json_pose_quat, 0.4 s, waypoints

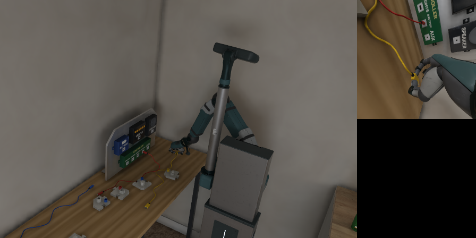R 281 533 859, 46 8 -89, -18 98 0, 5, tips 18 32 107, 23 60 109, 7 45 63. Base. Camera -1477 -300 2020, 82 40 -42, 48 -87 11
{"arm": {"position": [0.281, 0.533, 0.859], "rotation": [0.239, -0.086, 0.967, 0.022], "gripper": 0.005, "thumb": [0.018, 0.032, 0.107], "index": [0.023, 0.060, 0.109], "middle": [0.007, 0.045, 0.063]}, "base": [0.000, 0.000, 0.000]}

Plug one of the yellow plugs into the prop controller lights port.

{"arm": {"position": [0.280, 0.499, 0.827], "rotation": [0.236, -0.076, 0.969, 0.018], "gripper": 0.000, "thumb": [0.019, 0.044, 0.101], "index": [0.021, 0.046, 0.100]}}
